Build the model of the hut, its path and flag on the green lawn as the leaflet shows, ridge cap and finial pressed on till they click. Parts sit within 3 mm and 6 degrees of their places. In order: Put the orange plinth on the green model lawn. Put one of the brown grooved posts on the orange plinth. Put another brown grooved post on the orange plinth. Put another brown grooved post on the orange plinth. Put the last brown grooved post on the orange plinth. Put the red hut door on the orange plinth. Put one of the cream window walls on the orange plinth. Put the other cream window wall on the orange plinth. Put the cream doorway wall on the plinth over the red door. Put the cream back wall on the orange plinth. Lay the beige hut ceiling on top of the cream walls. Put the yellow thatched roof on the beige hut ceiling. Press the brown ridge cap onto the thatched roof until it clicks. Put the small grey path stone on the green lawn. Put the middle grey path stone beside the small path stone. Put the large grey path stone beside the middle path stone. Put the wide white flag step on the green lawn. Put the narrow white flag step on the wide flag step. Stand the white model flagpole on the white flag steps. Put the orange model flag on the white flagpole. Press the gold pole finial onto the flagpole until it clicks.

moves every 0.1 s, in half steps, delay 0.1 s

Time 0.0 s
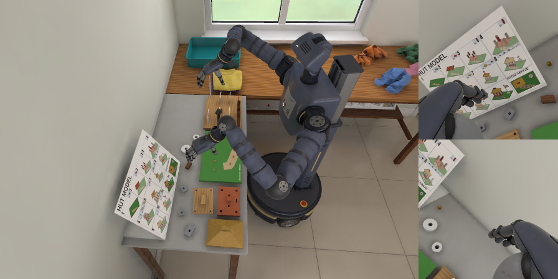C550 R495713520500600500400500490096t515488623i521606624m504606625r487607622l472604602e534689598 L484735426500600500600500510096t515512623i521394624m504394625r487393622l472396602e558727378

hold
B500500503
B499500509
B497500519
B495500528
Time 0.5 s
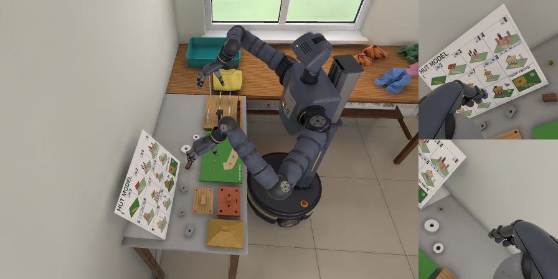C550 R495713518500600500401500489096t515488623i521606624m504606625r487607622l472604602e533689598 L486735424500600500599500512096t515512623i521394624m504394625r488393622l472396602e560727378

R503498497 L503500497 B494500537
L503500497 B493500545
R500500497 B492500552
L501498499 B491500559
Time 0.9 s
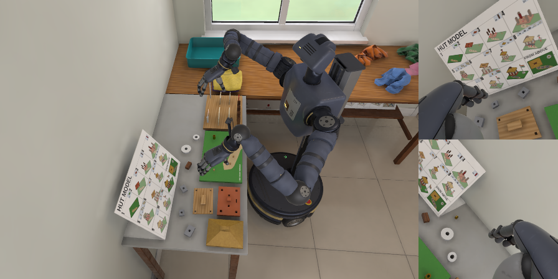C550 R497713502500600500403500477096t515488623i521606624m504606625r487607622l472604602e525689588 L499735408500600500597500524096t515512623i521394624m504394625r487393622l472396602e576727372

L503498497 B490499565
B489499570
B489499573
B488499576
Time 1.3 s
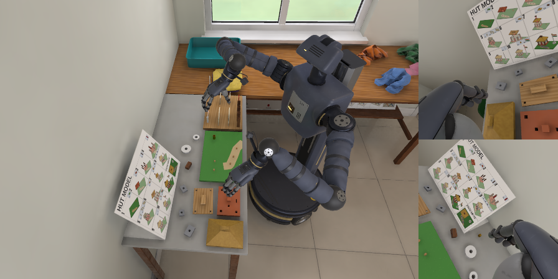C550 R504713478500600500410500457096t515488623i521606624m504606625r487607622l472604602e514689568 L525735385500600500590500543096t515512623i521394624m504394625r487393622l472396602e607727366

R500500500 B488499579
B488499580
B488499579
B487499578
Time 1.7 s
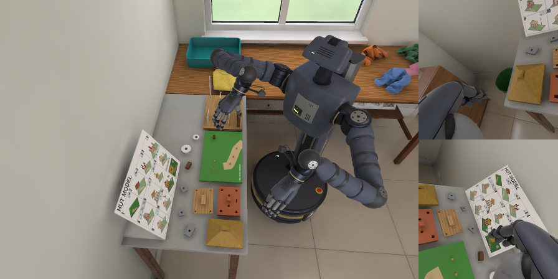C550 R518713451500600500423500437096t515488623i521606624m504606625r487607622l472604602e506689541 L561735367500600500577500564096t515512623i521394624m504394625r487393622l472396602e644727368

B488499576
B489499572
B490499567
B490499562
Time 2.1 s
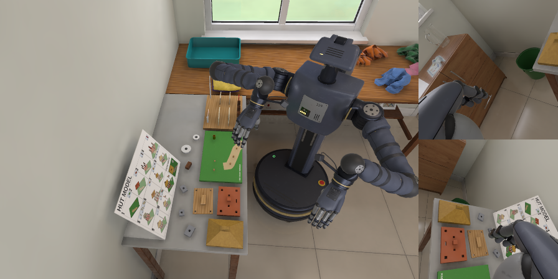C550 R539713428500600500441500419096t515488623i521606624m504606625r487607622l472604602e506689508 L603735357500600500559500581096t515512623i521394624m504394625r487393622l472396602e687727381

L499500501 B491499556
B492499549
B494500542
L497500500 B495500533
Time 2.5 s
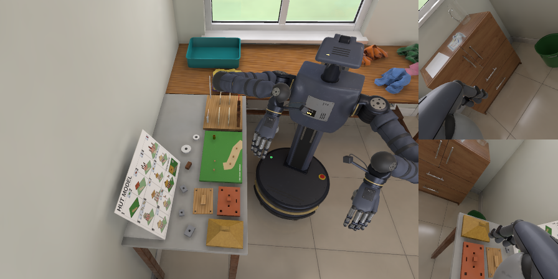C550 R554713417500600500453500412096t515488623i521606624m504606625r487607622l472604602e508689494 L626735357500600500547500589096t515512623i521394624m504394625r487393622l472396602e704727391

R496500501 B496500525
L497500500 B498500516
L496498501
B503500501
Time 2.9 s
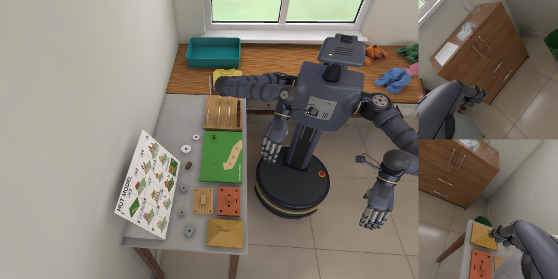C550 R561713413500600500459500409096t515488623i521606624m504606625r487607622l472604602e511689486 L637735357500600500541500591096t515512623i521394624m504394625r487393622l472396602e714727398

B510500500
B519500500
B527500500
B534500501
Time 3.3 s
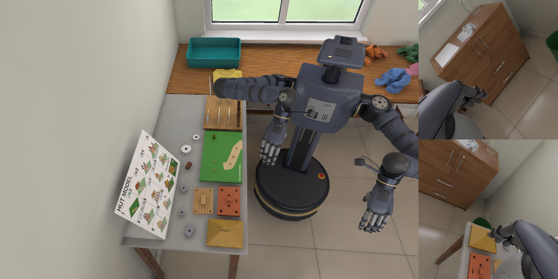C550 R558712409500600500459500409096t515488623i521606624m504606625r487607622l472604602e509689482 L634735353500600500541500591096t515512623i521394624m504394625r487393622l472396602e712727394

R497502497 B541500501
B548500501
B554500501
B558500501
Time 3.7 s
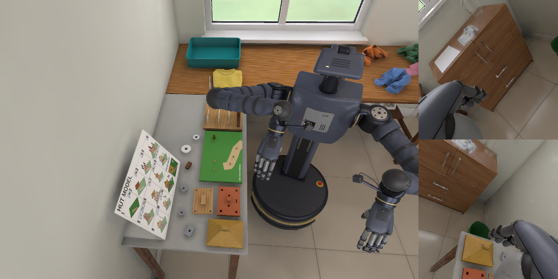C550 R550713391500600500459500409096t515488623i521606624m504606625r487607622l472604602e502689465 L626735335500600500541500591096t515512623i521394624m504394625r487393622l472396602e705727378

B562500500
B566500500
B568500500
B569500501
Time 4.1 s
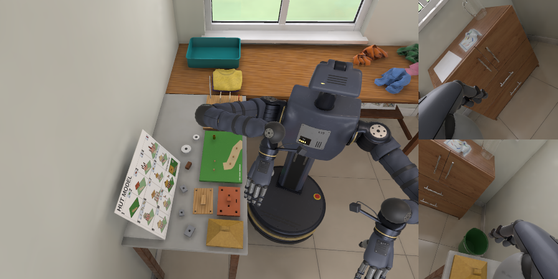C550 R537713361500600500459500409096t515488623i521606624m504606625r487607622l472604602e488689433 L613735305500600500540500591096t515512623i521394624m504394625r487393622l472396602e691727346

B569500501
B569500500
B568500500
B565500500
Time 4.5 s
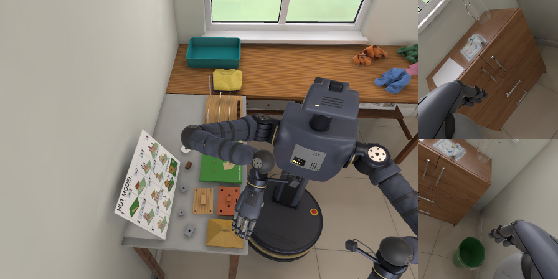C550 R526713336500600500459500409096t515488623i521606624m504606625r487607622l472604602e478689412 L603735280500600500540500592096t515512623i521394624m504394625r487393622l472396602e682727325

B561500501
B557500501
B552500500
B546500500
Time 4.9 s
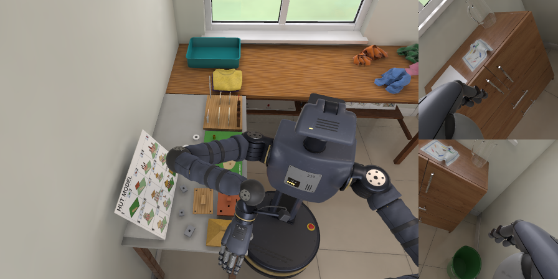C550 R516713312500600500460500409096t515488623i521606624m504606625r487607622l472604602e467689386 L592735256500600500540500592096t515512623i521394624m504394625r487393622l472396602e671727300

B539500500
B532500500
B525500500
B517500500
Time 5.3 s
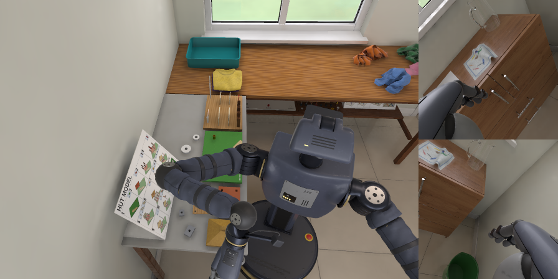C550 R509713295500600500460500408096t515488623i521606624m504606625r487607622l472604602e459689368 L585735240500600500540500592096t515512623i521394624m504394625r487393622l472396602e663727281

B509500500
B503500498
B499500493
B498500486
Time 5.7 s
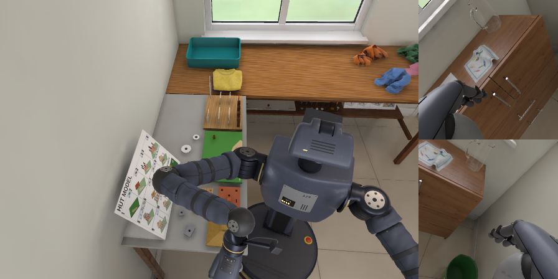C550 R508713294500600500459500409096t515488623i521606624m504606625r487607622l472604602e458689366 L584735238500600500540500591096t515512623i521394624m504394625r487393622l472396602e662727279

B497500479
B497500472
R499500501 L499500501 B496500465
L499500501 B495500459
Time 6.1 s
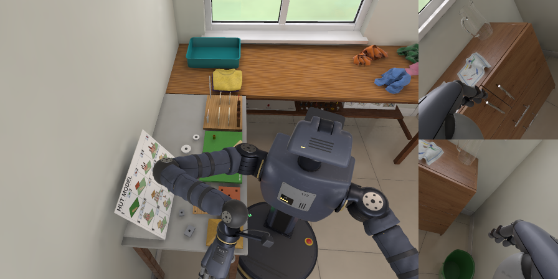C550 R501713301500600500453500412096t515488623i521606624m504606625r487607622l472604602e457689374 L573735239500600500547500588096t515512623i521394624m504394625r487393622l472396602e655727276

R499500504 B494500453
L499498501 B494500448
B493500443
L499500501 B493500438
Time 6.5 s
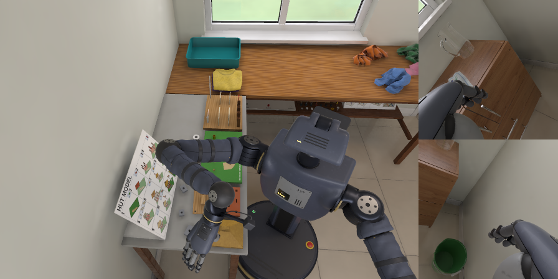C550 R488713320500600500439500421096t515488623i521606624m504606625r487607622l472604602e457689402 L548735247500600500561500579096t515512623i521394624m504394625r487393622l472396602e633727268

B492500433
B492500429
B491501425
L499498501 B491501422
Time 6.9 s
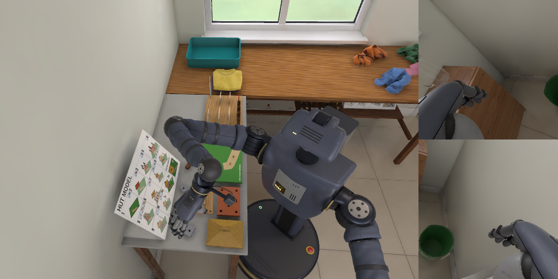C550 R477713342500600500425500434096t515488623i521606624m504606625r487607622l472604602e461689424 L523735259500600500575500566096t515512623i521394624m504394625r487393622l472396602e614727264

R500498503 B490501421
B490501419
B490501417
B491501417
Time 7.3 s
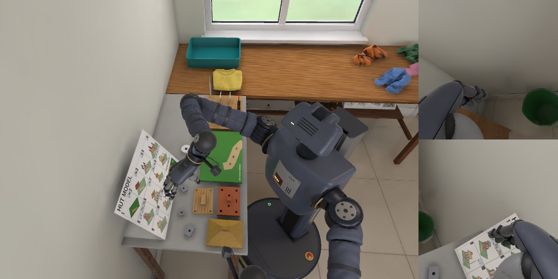C550 R470713374500600500411500454096t515488623i521606624m504606625r487607622l472604602e474689458 L494735283500600500589500546096t515512623i521394624m504394625r487393622l472396602e584727265

L500500500 B491501417
B490501418
B490501419
B491501421
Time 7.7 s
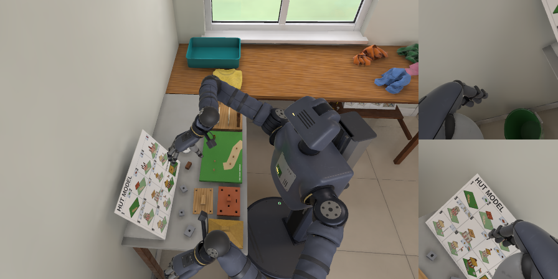C550 R471713408500600500402500478096t515488623i521606624m504606625r487607622l472604602e496689488 L471735313500600500598500522096t515512623i521394624m504394625r487393622l472396602e553727274

B491501424
B491501427
L501500499 B492501431
R501500499 B493501435
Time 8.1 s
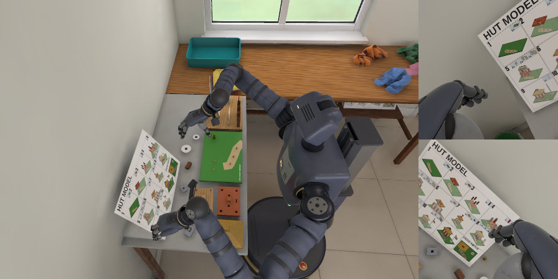C550 R480713438500600500400500501096t515488623i521606624m504606625r487607622l472604602e523689510 L458735346500600500600500499096t515512623i521394624m504394625r487393622l472396602e528727289

B493501440
B493500444
B494500450
B495500455
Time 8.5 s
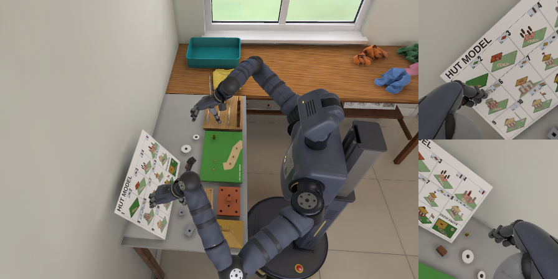C550 R491713459500600500402500520096t515488623i521606624m504606625r487607622l472604602e548689522 L453735373500600500598500481096t515512623i521394624m504394625r487393622l472396602e511727304

L500500497 B496500461
R499500499 B496500468
B497500475
R500498497 B498500481
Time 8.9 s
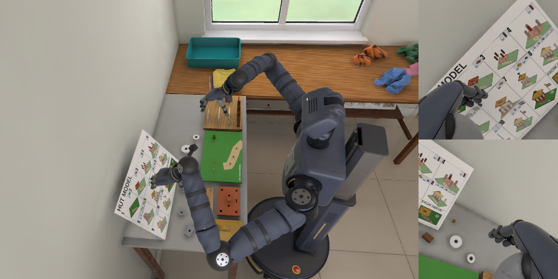C550 R500713471500600500405500530096t515488623i521606624m504606625r487607622l472604602e565689528 L452735390500600500595500470096t515512623i521394624m504394625r487393622l472396602e502727316

L500500497 B499500488
R497500497 B499500495
L500500497
hold
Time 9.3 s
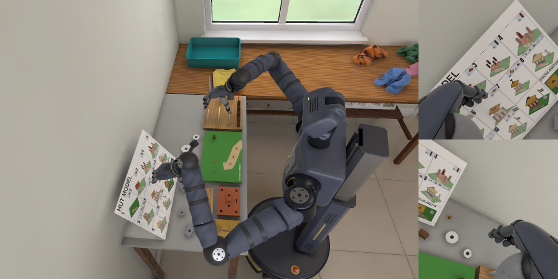C550 R502713474500600500406500533096t515488623i521606624m504606625r487607622l472604602e570689529 L452735394500600500594500467096t515512623i521394624m504394625r487393622l472396602e499727320

hold
R501500501
hold
L500500500
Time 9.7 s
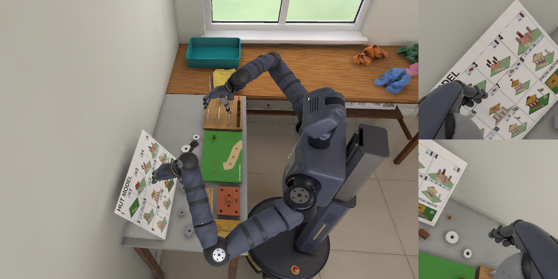C550 R502713474500600500406500533096t515488623i521606624m504606625r487607622l472604602e570689529 L452735394500600500594500467096t515512623i521394624m504394625r487393622l472396602e499727319

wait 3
Rm500499500
Ri498500500m500488501r500494501l500499500
Ri496500500m500457488r500467498l502482507
Ri495500500m502442464r502438474l505451500
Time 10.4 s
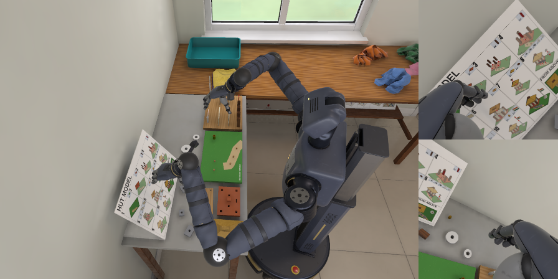C550 R502713474500600500406500533096t515488623i520606624m504598626r487602622l472603603e570689529 L452735393500600500594500467096t515512623i521394624m504394625r487393622l472396602e499727319

Rm502457455r502445453l507438474
Ri498500500m502481466r503470452l505457455
Rl503485459
Rm500498493l500500480
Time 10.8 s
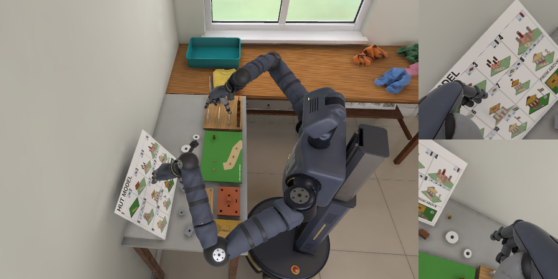C550 R502713474500600500406500533072t515488623i516605624m506545580r490540574l478538572e570689529 L452735394500600500594500467096t515512623i521394624m504394625r487393622l472396602e499727319

Rm500499495
R501506493t500507501i500493501r500501496l500500498
R503516480t500512501i500489501
R505530468500498500500t500513501i500488501
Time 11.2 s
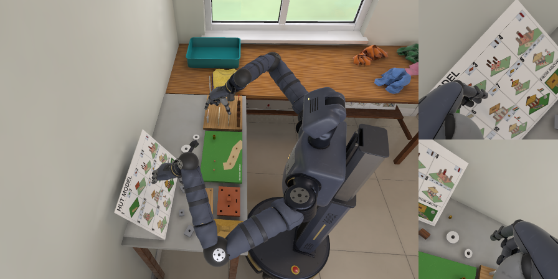C550 R502714473500600500406500533065t515492624i515601625m506543574r490540568l478539560e570689529 L452735394500600500594500467096t515512623i521394624m504394625r487393622l472396602e499727319

R508542451500496500500t500513500i500487500
R508552439500496500500t500513500i500486500
R508556434500494500500t500513500i500487500
R509558432500494500500t500513500i500487500
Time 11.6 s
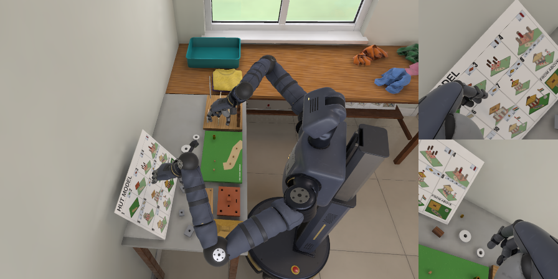C550 R504724461500600500405500531040t515509624i516583625m506543574r490540566l478539560e564691526 L452735394500600500594500467096t515512623i521394624m504394625r487393622l472396602e499727319

R509560432500494500500t500511500i500489500
R509558432500494500500t500509500i500495500e457508464
R509556432500494500500t500501500i500496500
R511556431500494500500t500502500i499498500
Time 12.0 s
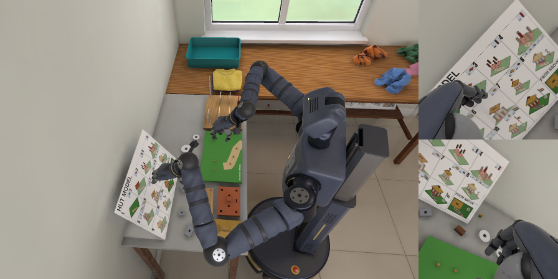C550 R506737446500600500404500526021t515522624i516572625m506543574r490540566l478539560e554694519 L452735394500600500594500467096t515512623i521394624m504394625r487393622l472396602e499727319

R511558431499494499500t500507498i500491498m500501499r500500499l501500499
R511556431499494501500t500502500i500499500m500501500r501500500l501500500
R511556431499494501500t501510498i501490498m500500499r500500499l501500499
R511556431500494500500t500498501i500503501m500500501r500500501l500500501
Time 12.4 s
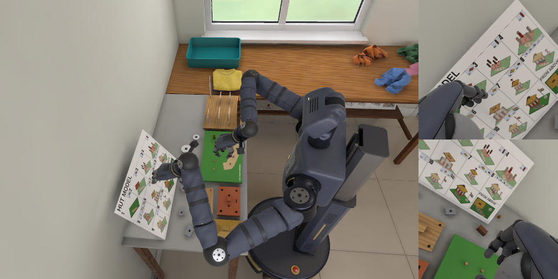C550 R508749431500600500402500522016t515525624i516568625m506544573r490540566l479539559e543698507 L452735394500600500594500467096t515512623i521394624m504394625r487393622l472396602e499727320

R511556431500494500500i499503501e461522437
R512556432500494500500i499506501
R512556432500494500500
R511558434499494501500r500500499
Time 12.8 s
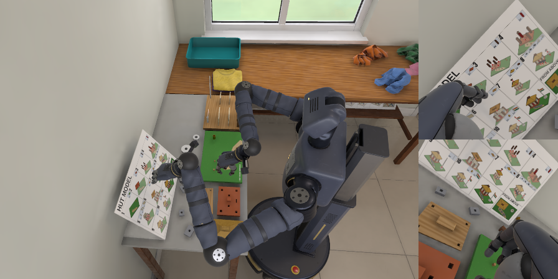C550 R510762415500600501401500517018t515524624i515570625m506544574r490540567l479539560e534704493 L452735393500600500594500467096t515512623i521394624m504394625r487393622l472396602e499727319

R511560436499494501500l500500499e478548440
R511560442500492500500e484578449 Le499506504
R509558449500490500500e492598463
R506552463499490501500e502588476
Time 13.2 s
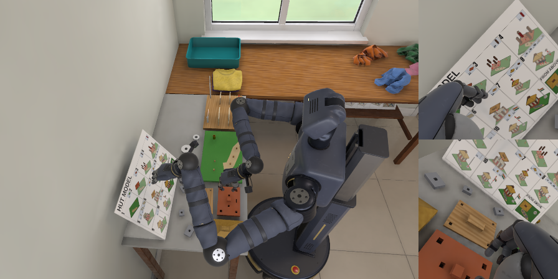C550 R512775402500600501401500512019t515524624i515570625m506544574r490540566l478539559e529716480 L452735393500600500594500467096t515512623i521394624m504394625r487393622l472396602e499728320

R504542482e506566489
R503526494500498500500e507548499
hold
R500502500
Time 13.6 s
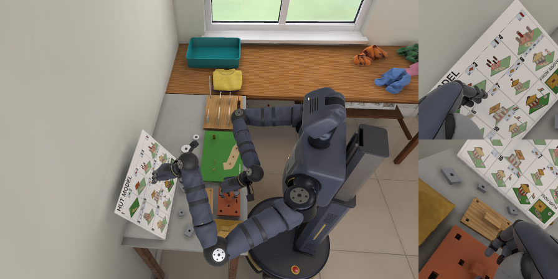C550 R513783398500600500400500508019t515523624i515570625m506544574r490540566l478539559e530732476 L452735393500600500594500467096t515512623i521394624m504394625r487393622l472396602e499728320

hold
hold
R501506501499498501500
R503514503e507524507
R503518503e508532503
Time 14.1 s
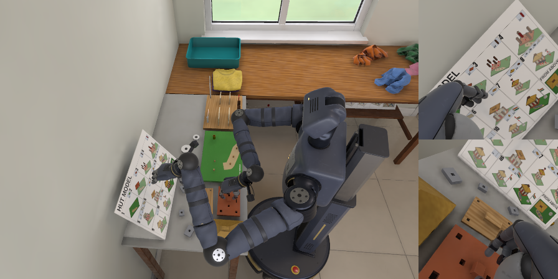C550 R513784398499600500400499507019t515523624i515570625m506544574r490540566l478539559e530732477 L452735393500600500594500467096t515512623i521394624m504394625r487393622l472396602e499728320

R501518501e508530503
R500516500e507526501
R500512500e507524501
R500506500e504516501
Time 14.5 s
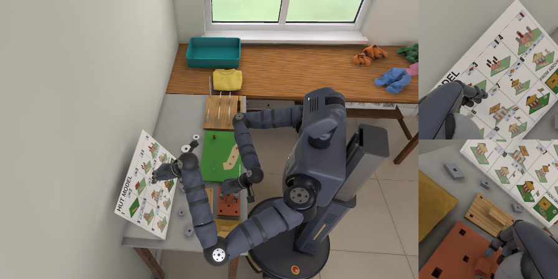C550 R514788398499600500400499507019t515523624i515570625m506544574r490540566l478539559e532739477 L452735393500600500594500467096t515512623i521394624m504394625r487393622l472396602e499728320

R500502500
hold
Rt500505500i500496500
hold
Rt500505500i500495500
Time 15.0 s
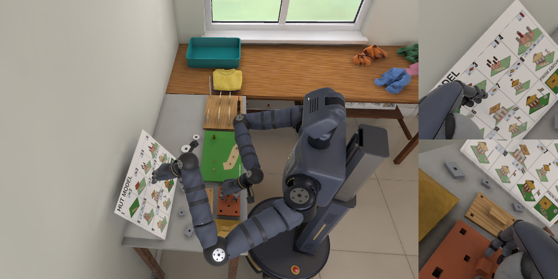C550 R514789398499600500400499507017t515524625i515570625m506544574r490540566l478539559e533741477 L452735393500600500594500467096t515512623i521394624m504394625r487393622l472396602e499728320

Rt500505500i500495500
Rt500504500i500495500
Rt500504500i500495500
Rt500502500i500495500
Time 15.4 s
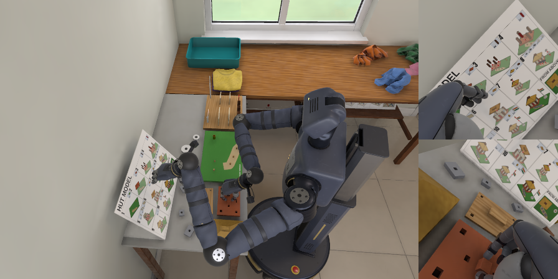C550 R514789398499600500400499507008t515531625i515563625m506544574r490540566l478539559e533741477 L452735393500600500594500467096t515512623i521394624m504394625r487393622l472396602e499728320

Ri500499500
Rt500506498i501494498m500500499r500500499
Rt501512496i502489496m500500497r500500497l501500497
Rt501515495i502486495
Rm500500497r500500497
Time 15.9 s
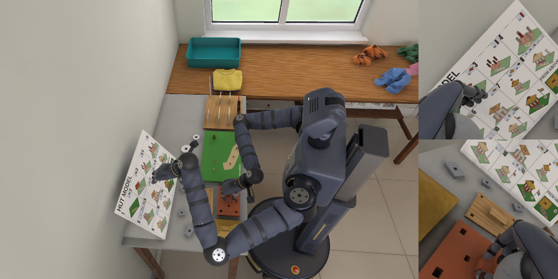C550 R514789398499600500400499507005t515532624i516561625m506544573r490540565l478539559e533741477 L452735393500600500594500467096t515512623i521394624m504394625r487393622l472396602e499728320

Rm500500497r500500497l501501498
Rm500500497l501501498
Rm500500497r500500497l500501498
R500496500
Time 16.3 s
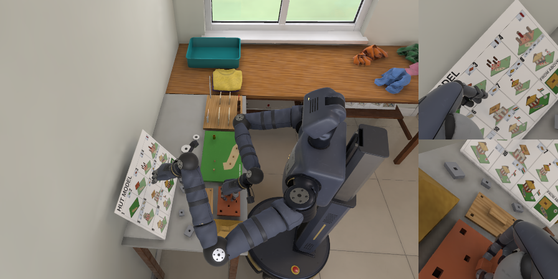C550 R514789398499600500400499507005t515533624i516560625m506544569r490540560l479540555e533741477 L452735393500600500594500467096t515512623i521394624m504394625r487393622l472396602e499728320

R499484504m500500497r500501497l500500498e504508504
R497472511
R490462532m500500497r500501498l500501498
R481456555
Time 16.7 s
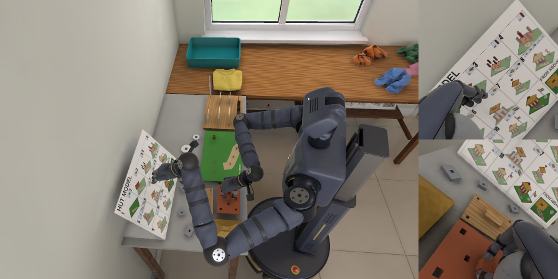C550 R513784400499600500400500507005t515533624i516561625m506544566r490541558l479540553e533742478 L452735393500600500594500467096t515512623i521394624m504394625r487393622l472396602e499728320

R474462576m500501497r500501499l500501499
R469472589
R468484593e533478588
R468490593r499501499l500501499e540478587
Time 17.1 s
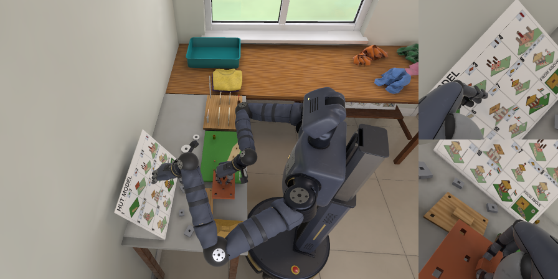C550 R507777417499600500400499507005t515533624i515561625m506545563r490542557l478541552e537737494 L452735394500600500594500467096t515512623i521394624m504394625r487393622l472396602e499728320

R471494593
R471496593500502500500e553500574
R471500590e554506567
R474508582e550500557
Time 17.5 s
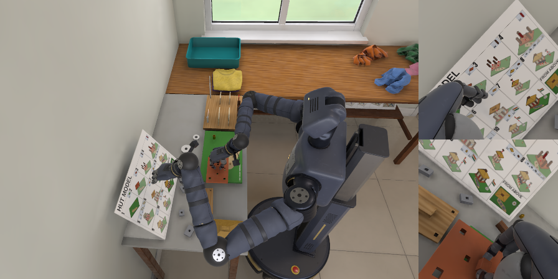C550 R500776438500600500400500508005t515533624i515561625m506545563r490542556l478542551e547734512 L452735394500600500594500467096t515512623i521394624m504394625r487393622l472396602e499728320

R482516554
R491520525
R497514508
hold
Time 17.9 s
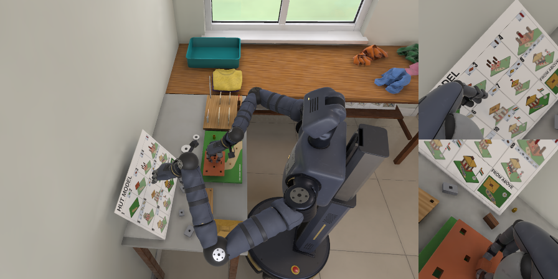C550 R497780448500600500400500508005t515533624i515561625m506545563r490542556l478542551e555735520 L452735394500600500594500467096t515512623i521394624m504394625r487393622l472396602e499728320

hold
hold
R501500499500502503500
R501502499
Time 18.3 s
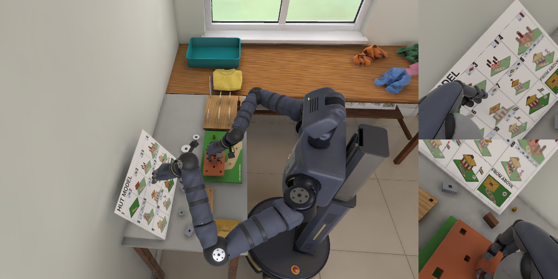C550 R497780448499600500400499508005t515533624i515561625m506545563r490542556l478542551e555735521 L452735394500600500594500467096t515512623i521394624m504394625r487393622l472396602e499728320

R501504499
R500506500499500501500
R500506500
R500506500
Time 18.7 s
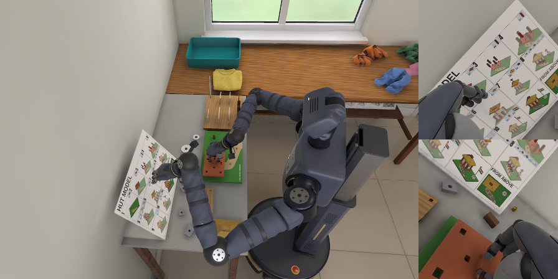C550 R497781448498600499400498509005t515533624i515561625m506545563r490542556l478542551e556736521 L452735394500600500594500467096t515512623i521394624m504394625r487393622l472396602e499728320

R500508500
R500508500
R500512500
R500514500
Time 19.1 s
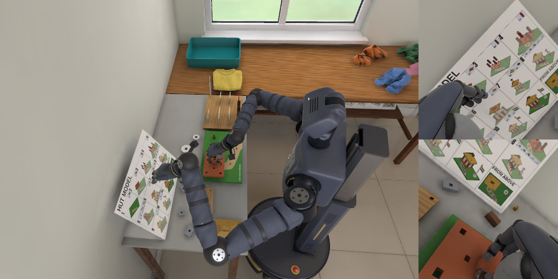C550 R497784448498600499400498509005t515533624i515561625m506545563r490542556l478542551e556738521 L452735394500600500594500467096t515512623i521394624m504394625r487393622l472396602e499728320

R500510500
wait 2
Rt501507498i501493498
Rt500499500i500499500
Rt500498500i500501500
Rt500497500i500503500
